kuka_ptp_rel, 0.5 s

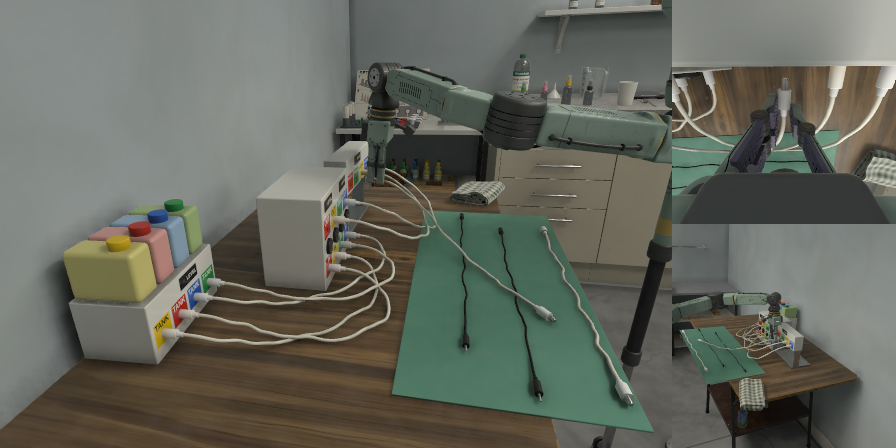R joints -3 98 83 68 -91 -95 -43, 781 -339 900, 9 -4 -99, -39 -92 1, 14. Torso joints 611. Base. Camera 988 793 1229, -8 -92 -37, -99 10 -4

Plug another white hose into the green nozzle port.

PTP_REL {A1 3.13, A2 -0.06, A3 0.20, A4 -6.55, A5 0.51, A6 -0.32, A7 2.45}
GRIP(0.0)
